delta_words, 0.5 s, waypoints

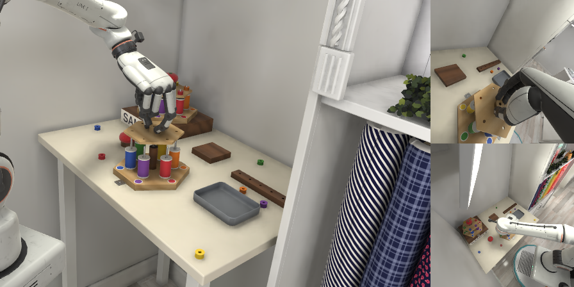R -114 434 1062, 4 100 -1, 89 -4 -46, 16, tips 22 47 176, 34 84 178, 9 84 178, -14 61 80, -31 59 72. Camera 587, 5 41 91, 99 -12 0

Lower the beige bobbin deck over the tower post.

R right 1 down 9 ccw 1 tipleft 1 close 15t502524492i498489496m499487495r500500500l501500500
